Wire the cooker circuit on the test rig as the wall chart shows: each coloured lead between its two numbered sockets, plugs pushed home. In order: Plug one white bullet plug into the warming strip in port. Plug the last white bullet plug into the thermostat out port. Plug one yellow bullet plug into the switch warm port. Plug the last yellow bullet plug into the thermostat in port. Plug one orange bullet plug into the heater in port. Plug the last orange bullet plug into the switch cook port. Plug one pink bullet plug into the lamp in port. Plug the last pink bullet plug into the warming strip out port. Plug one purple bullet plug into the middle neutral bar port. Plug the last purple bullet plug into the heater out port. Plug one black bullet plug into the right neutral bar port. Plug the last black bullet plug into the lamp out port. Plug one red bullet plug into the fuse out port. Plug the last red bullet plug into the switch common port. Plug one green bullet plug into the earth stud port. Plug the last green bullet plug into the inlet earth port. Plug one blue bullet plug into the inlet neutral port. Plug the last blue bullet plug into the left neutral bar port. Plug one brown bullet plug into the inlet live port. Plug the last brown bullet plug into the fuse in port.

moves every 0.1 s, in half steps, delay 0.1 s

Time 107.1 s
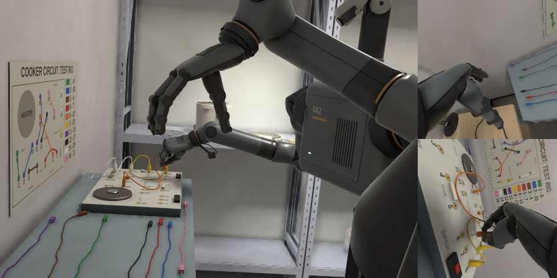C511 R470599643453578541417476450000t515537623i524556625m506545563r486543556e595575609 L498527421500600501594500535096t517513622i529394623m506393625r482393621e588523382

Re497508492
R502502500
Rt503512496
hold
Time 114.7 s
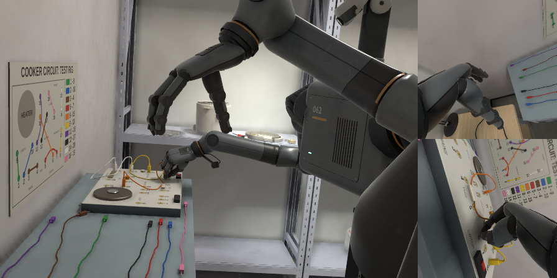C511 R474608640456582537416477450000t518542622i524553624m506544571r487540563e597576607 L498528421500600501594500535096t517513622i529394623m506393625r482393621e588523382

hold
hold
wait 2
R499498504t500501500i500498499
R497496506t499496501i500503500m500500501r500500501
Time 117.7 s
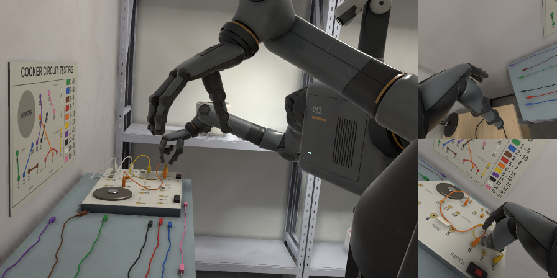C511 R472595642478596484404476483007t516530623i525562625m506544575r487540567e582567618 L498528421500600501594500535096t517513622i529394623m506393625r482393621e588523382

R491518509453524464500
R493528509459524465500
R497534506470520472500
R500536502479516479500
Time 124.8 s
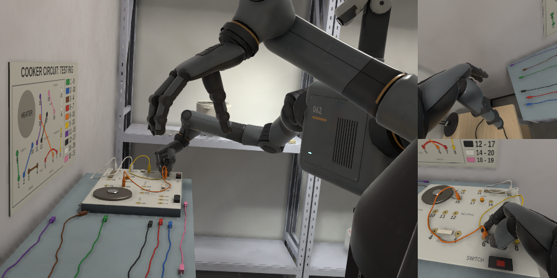C511 R470608642507582443403518514000t507539621i524551624m506545563r486543556e566563620 L498527420500600501594500535096t517513622i529394623m506393625r482393621e588523382

Rt500498500i500501500
Rt501498500i500501500
Rt501498500i500501499
Rt502494500i501506499m500500502r500499502
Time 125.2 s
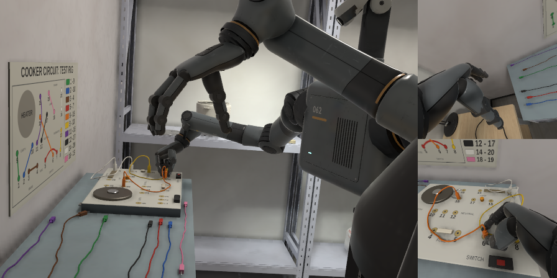C511 R471608643507582443403518514000t507536621i524555625m506545563r486543556e566563620 L498528421500600501594500535096t517513622i529394623m506393625r482393621e588523382

Rt505494502i501508500m500499505r500499505
Rt507496502i501508500m500498507r500499505
Rt506498502i500503501m500499507r500499506
Rt504500501m500500506r500499505
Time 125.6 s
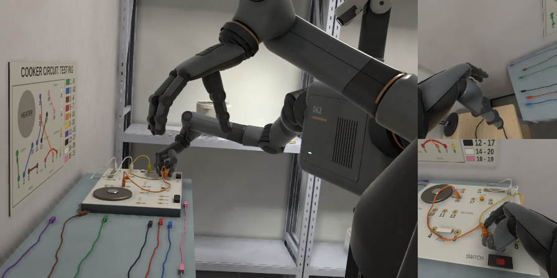C511 R471609643507582443403518514006t513530623i525563624m506543570r487541561e566564620 L498527421500600501594500535096t517513622i529394623m506393625r482393621e588523382

Rr500499504
R500498500i500499500
R500494500t501500500m500500501
R500488500r500500501
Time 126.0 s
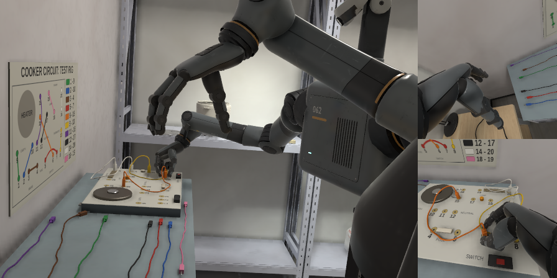C511 R471608643507582443403518514006t516530624i525563625m506544574r487540566e566564620 L498527421500600501594500535096t517513622i529394623m506393625r482393621e588523382

R500484500
R500484500
R500490500
hold
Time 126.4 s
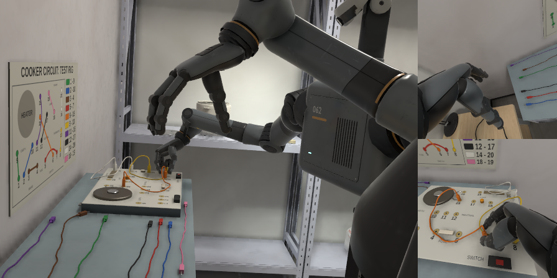C511 R471605643507582443403518514006t517530624i525563625m506544575r487540567e566563621 L498527421500600501594500535096t517513622i529394623m506393625r482393621e588523382

hold
hold
R498498500498478502500
R494496501497456505500
R490492501495450505500
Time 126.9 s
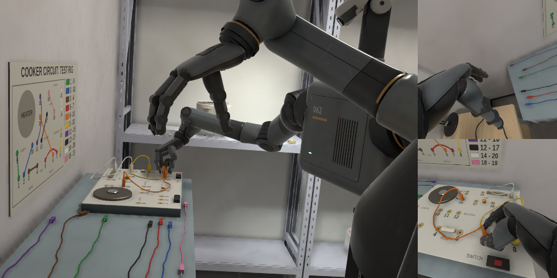C511 R471605643513582444401517503006t517530624i525563625m506544575r487540567e564562621 L498527421500600501594500535096t517513622i529394623m506393625r482393621e588523382

R490490501495454505500
R496490501496468503500
hold
R502498500500496500500
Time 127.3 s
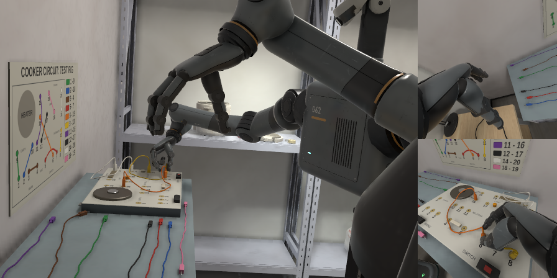C511 R469603643526580446404514474006t517530624i525563625m506544575r487540567e546554619 L498528421500600501594500535096t517513622i529394623m506393625r482393621e588523382

hold
R500500500
hold
hold
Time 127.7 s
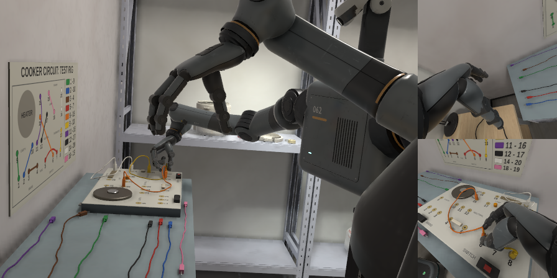C511 R470603643526580446405514473006t517530624i525563625m506544575r487540567e545553619 L498527421500600501594500535096t517513622i529394623m506393625r482393621e588523382

R502504500
R502510498
R502512498
R500512500
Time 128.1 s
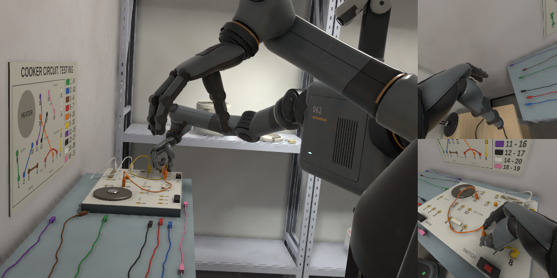C511 R470605643526580446405514474006t517530624i525563625m506544575r487540567e545554619 L498527421500600501594500535096t517513622i529394623m506393625r482393621e588523382

R500510500
R500506500
hold
hold
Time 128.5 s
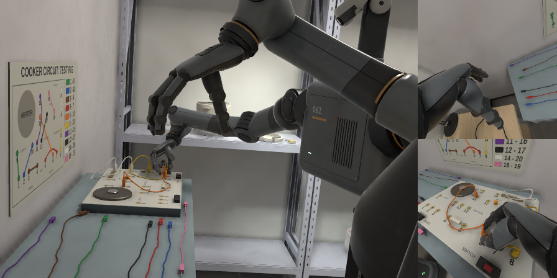C511 R470607643526580446405514474006t517530624i525563625m506544575r487540567e544554618 L498528421500600501594500535096t517513622i529394623m506393625r482393621e588523382

R500500500
hold
Rt500503500i499497500
Rt500506500i499495500
Ri499494500
Rt500505500i499494500
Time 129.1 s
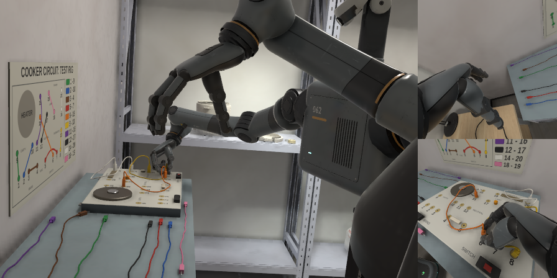C511 R470607643526580446405514474001t517534624i525559625m506544575r487540567e544554618 L498528421500600501594500535096t517513622i529394623m506393625r482393621e588523382

Rt501502499i500498499
Rt501510497i499491496m500500499r500500499
Rt502519493i498483492m500500497r500500497
Rt503524490i498478489
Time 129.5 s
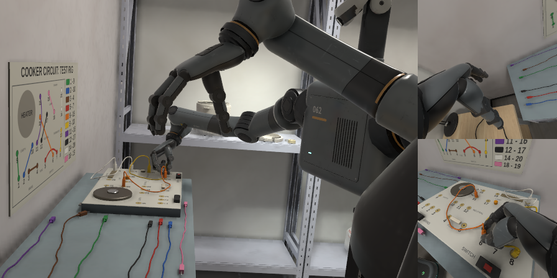C511 R470607643526580446405514474000t516535624i524557625m506544574r487540566e544554618 L498528421500600501594500535096t517513622i529394623m506393625r482393621e588523382

Rm500500497r500500497
Rt505522491m500500497r500500497
Ri498478490m500500497r500500497
Rt507521492m500500497r500500497
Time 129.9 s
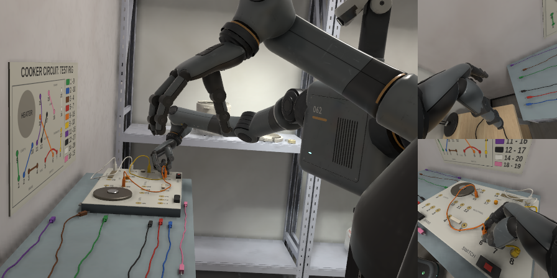C511 R470607643526580446405514474000t514538623i524556624m506544570r487540562e544554618 L498527421500600501594500535096t517513622i529394623m506393625r482393621e588523382

hold
Ri498478489m500500497r500501497
hold
Rt508524490i498476487m500500497
R500500498504500501500t508526489i498474486m500501498r500501499
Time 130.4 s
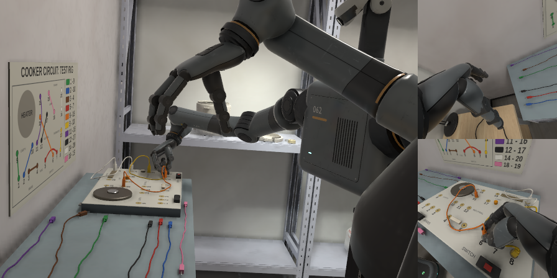C511 R470607643526580446405514474000t514537623i524556625m506544566r487541558e544554618 L498527421500600501594500535096t517513622i529394623m506393625r482393621e588523382

R499500496506500503500m500501498
R501502496505500503500t508526488r500501499
R502506498
R500510498
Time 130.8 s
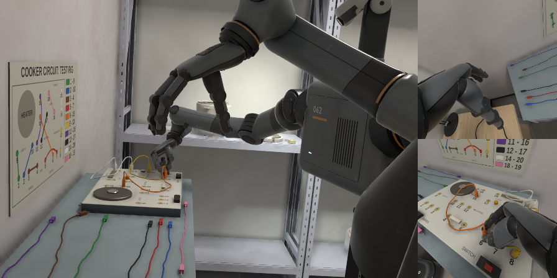C511 R470606642525582449404513474000t514538623i524556625m506545564r487542557e548556619 L498527421500600501594500535096t517513622i529394623m506393625r482393621e588523382

R500514498
R500518498
R500522500
R502524500
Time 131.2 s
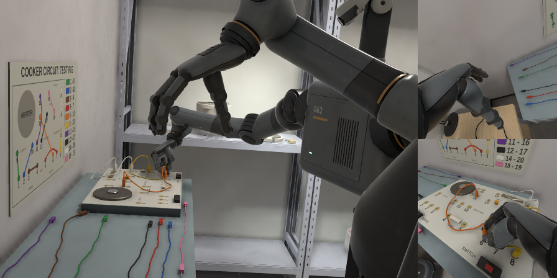C511 R470607642525583449404513474000t514537622i524555624m506545563r486542557e547556619 L498527420499600501594500535096t517513622i529394623m506393625r482393621e588523382

R502524498t509526489i498474486r500501500
R500520498
R502522498
R502522498
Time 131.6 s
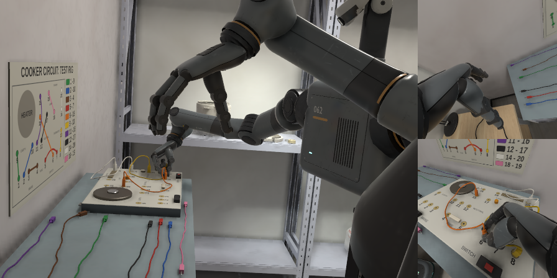C511 R470608642524583449404512474000t515537622i524555624m506545563r486543557e547557618 L498527420499600501594500535096t517513622i529394623m506393625r482393621e588523382

Rt506526489
R500516498
R500512500
R500506500
R500502500
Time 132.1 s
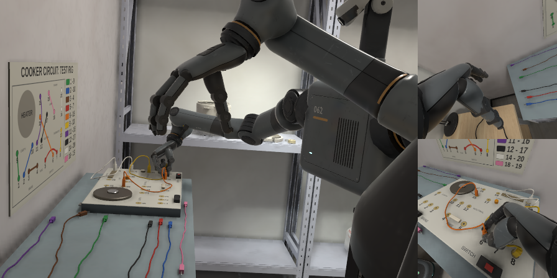C511 R470608642525582449404513474000t514537622i524555624m506545563r486543557e547557618 L498527420499600501594500535096t517513622i529394623m506393625r482393621e588523382

R500502500
hold
hold
Rt504514495i499487494
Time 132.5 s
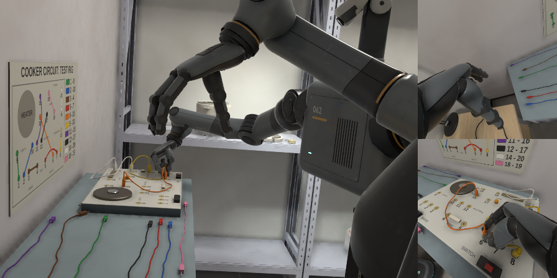C511 R470608642525582449404513474000t513537622i524555624m506545563r486543557e547557619 L498527421500600501594500535096t517513622i529394623m506393625r482393621e588523382

Rt501500500i500499500
Rt500499500i500501500
Rt500499500i500501500
Rt500499500i500502500
Rt500498500i500502500
Rt500496500i500504500
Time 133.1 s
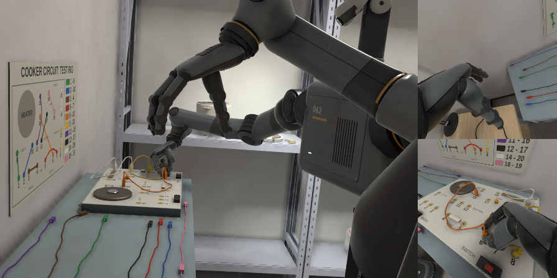C511 R470608642525582449404513474000t512534623i524558625m506545563r486543557e547557619 L498527421500600501594500535096t517513622i529394623m506393625r482393621e588523382

Rt501497500i500503500
Rt502498500m500499503r500499503
Rt503499501i500501500m500500506r500498506
Rt503499501i500501500m500500506r500497507
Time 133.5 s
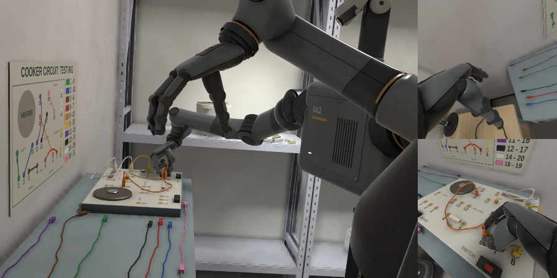C511 R470608642525582449404513474005t514531623i525561625m506544565r487542558e547557619 L498527421500600501594500535096t517513622i529394623m506393625r482393621e588523382

Rm500500506r500499506
R500486500m500500505
R500464502t501500500m500500504r500500502
R501446490500494502500
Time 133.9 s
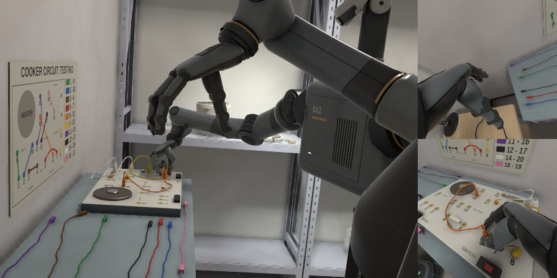C511 R470606642525582449404513474006t516530624i525562625m506544573r487541565e548557619 L498528421500600501594500535096t517513622i529394623m506393625r482393621e588523382

R503436465503484508500r500500501
R506442437504472514500m500500501r500500501
R511458416504462518500e539514507
R511472404503456520500
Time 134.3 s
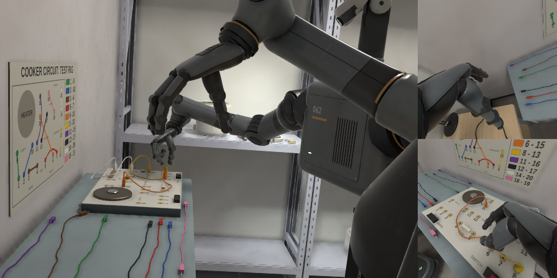C511 R471594633526586455408507460006t517530624i525562625m506544575r487540567e554557621 L498527421500600501594500535096t517513622i529394623m506393625r482393621e588523382

R513482399503456520500
R514490397501456522500
R514494397499456522500
R514496397499456522500
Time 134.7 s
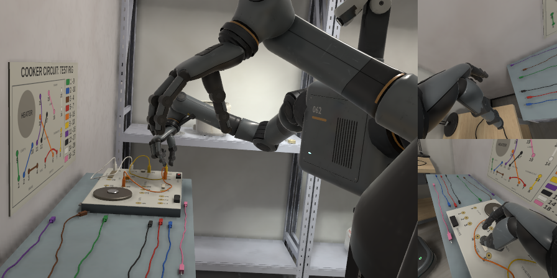C511 R474590612525591466426495433006t517530624i525562625m506544575r487540567e561562620 L498528421500600501594500535096t517513622i529394623m506393625r482393621e588523382

R515496399499456522500
R517498399497456523500
R517500401497456523500
R517502401497456523500
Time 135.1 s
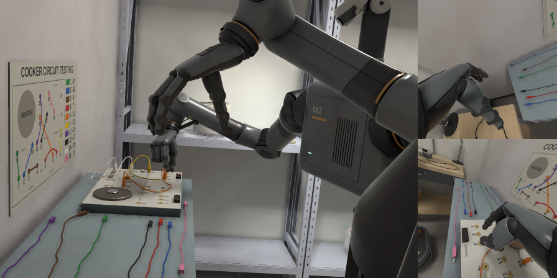C511 R478590590519594473454484413006t517530624i525562625m506544575r487540567e563567617 L498528421500600501594500535096t517513622i529394623m506393625r482393621e588523382

R517502403495456525500e494516487
R515502405493458525500
R517504405493458523500
R517506405491458523500
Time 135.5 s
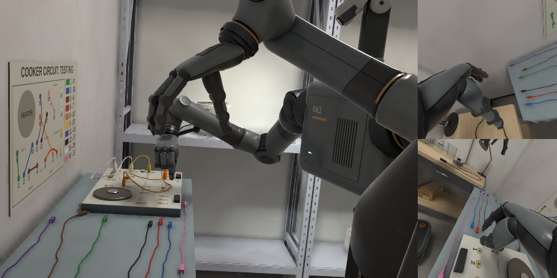C511 R482590570509596474488476404006t517530624i525562625m506544575r487540567e562571614 L498528421500600501594500535096t517513622i529394623m506393625r482393621e588523382

R517506405491456523500
R517506405491458523500
R517506405489458524500
R518506407487458524500
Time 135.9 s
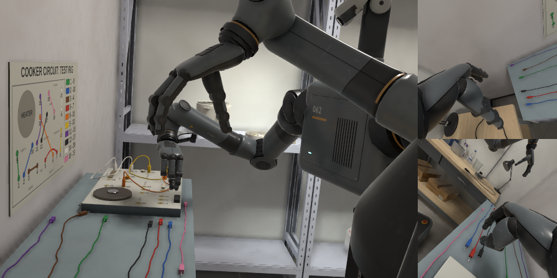C511 R485591551502596471519471406006t517530624i525562625m506544575r487540567e557576609 L498528421500600501594500535096t517513622i529394623m506393625r482393621e588523382

R518508407487460524500
R518510407485460522500
R518510407485460522500
R517512405485460522500
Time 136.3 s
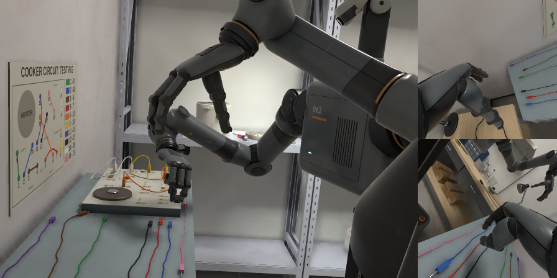C511 R489593528496591460556469423006t517530624i525562625m506544575r487540567e551580602 L498527421500600501594500535096t517513622i529394623m506393625r482393621e588523382

R517514405483460521500
R515516405481462521500
R515518405481462521500
R516522407480462519500
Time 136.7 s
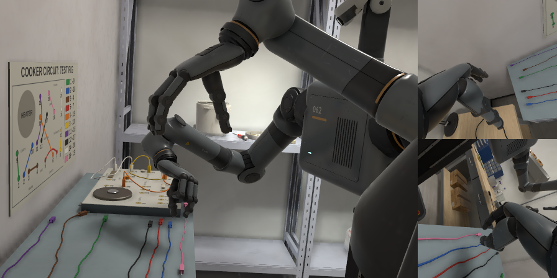C511 R493596507495584447580471448006t517530624i525562625m506544575r487540567e543584593 L498528421500600501594500535096t517513622i529394623m506393625r482393621e588523382

R516526409478462519500
R513532416480464517500
R510538426480468515500
R507542445485478512500
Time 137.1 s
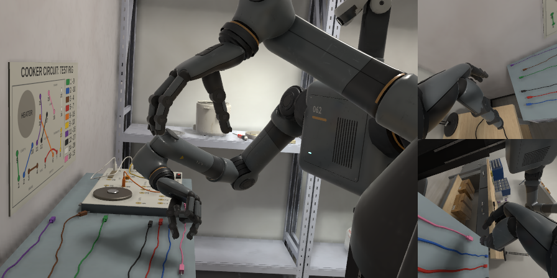C511 R497602487502575434594477477006t517530624i525562625m506544575r487540567e536586580 L498528421500600501594500535096t517513622i529394623m506393625r482393621e588523382

R505544465493490507500
R504534481
hold
R500502500
